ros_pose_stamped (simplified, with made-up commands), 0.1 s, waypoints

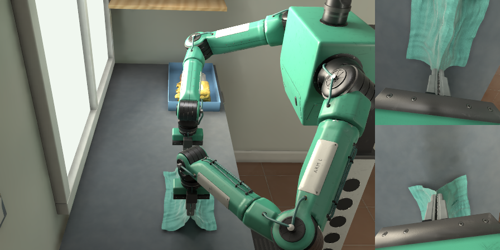R 476 -28 874, -1 0 -100, -100 1 1, 2. L 473 246 873, -1 0 -100, -100 0 1, 2. Base. Camera 542 1113 1782, -5 -83 -55, -100 3 3
right_pose: {position: {x: 0.4760, y: -0.0279, z: 0.8743}, orientation: {x: 0.704, y: -0.710, z: -0.001, w: 0.003}}
right_gripper: {position: 0.0019}
left_pose: {position: {x: 0.4729, y: 0.2456, z: 0.8728}, orientation: {x: 0.707, y: -0.707, z: -0.005, w: 0.003}}
left_gripper: {position: 0.0019}
base: {forward: 0.0000, left: 0.0000, turn_left: 0.000}

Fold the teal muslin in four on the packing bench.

right_pose: {position: {x: 0.4733, y: -0.0283, z: 0.9388}, orientation: {x: 0.703, y: -0.711, z: -0.001, w: 0.005}}
right_gripper: {position: 0.0005}
left_pose: {position: {x: 0.4759, y: 0.2450, z: 0.9370}, orientation: {x: 0.708, y: -0.706, z: -0.004, w: 0.004}}
left_gripper: {position: 0.0000}
